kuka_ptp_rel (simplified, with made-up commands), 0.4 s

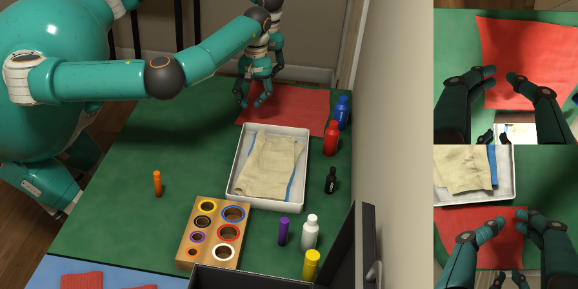R joints 127 32 -72 66 93 -97 -116, 592 19 87, 1 -1 -100, -100 3 -2, 14, tips 0 -9 145, 12 22 147, -12 23 146. L joints 134 62 -95 82 -72 83 44, 605 182 80, 1 -1 -100, 100 -3 1, 15, tips 0 9 145, 12 -22 147, -12 -23 147. Torso joints 299. Base. Camera 738 -1136 847, -17 77 -62, 98 21 0

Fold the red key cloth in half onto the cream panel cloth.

R: PTP_REL {A1 0.33, A2 -2.73, A3 -0.15, A4 -3.60, A5 0.07, A6 -0.53, A7 -0.38}
R: GRIP(14.6)
L: PTP_REL {A1 -0.61, A2 1.37, A3 0.02, A4 0.21, A5 0.27, A6 0.37, A7 -1.34}
L: GRIP(14.7)
